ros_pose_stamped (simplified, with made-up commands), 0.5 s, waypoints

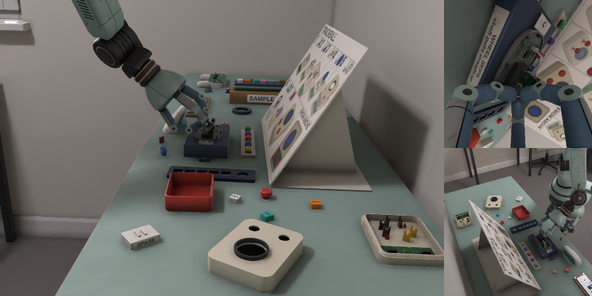R 476 236 62, 71 -22 -67, 64 -20 74, 4, tips 0 -10 133, 9 5 133, -9 5 133. Base. Camera 271 -725 375, 24 91 -35, 97 -24 2
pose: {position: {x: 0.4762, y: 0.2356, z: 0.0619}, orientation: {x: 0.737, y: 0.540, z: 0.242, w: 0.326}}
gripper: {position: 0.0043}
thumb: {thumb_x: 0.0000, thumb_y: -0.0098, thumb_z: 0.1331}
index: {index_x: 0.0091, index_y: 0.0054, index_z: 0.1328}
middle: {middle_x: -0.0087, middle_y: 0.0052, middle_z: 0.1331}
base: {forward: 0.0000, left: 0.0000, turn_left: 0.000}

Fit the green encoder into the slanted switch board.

pose: {position: {x: 0.4812, y: 0.2336, z: 0.0577}, orientation: {x: 0.737, y: 0.540, z: 0.242, w: 0.326}}
gripper: {position: 0.0003}
thumb: {thumb_x: 0.0000, thumb_y: -0.0003, thumb_z: 0.1266}
index: {index_x: -0.0025, index_y: -0.0020, index_z: 0.1233}
middle: {middle_x: 0.0042, middle_y: -0.0033, middle_z: 0.1221}
base: {forward: -0.0001, left: 0.0002, turn_left: 0.000}
